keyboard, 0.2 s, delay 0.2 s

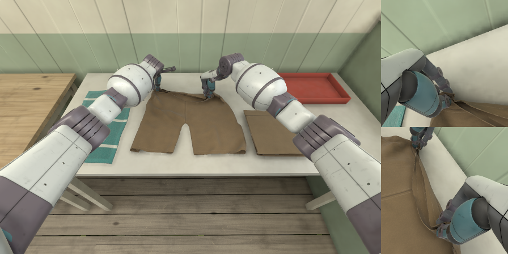R 97 649 738, 3 100 -4, -57 5 82, 0, tips 22 46 154, 31 64 155, 6 61 153. L -201 684 827, -1 100 0, 38 1 -92, 0, tips 23 -53 151, 33 -71 154, 6 -67 153. Base. Head 0 52. Camera 715, 0 79 61, 100 0 0

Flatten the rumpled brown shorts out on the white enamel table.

R> d8 r7 w11 i1 e6
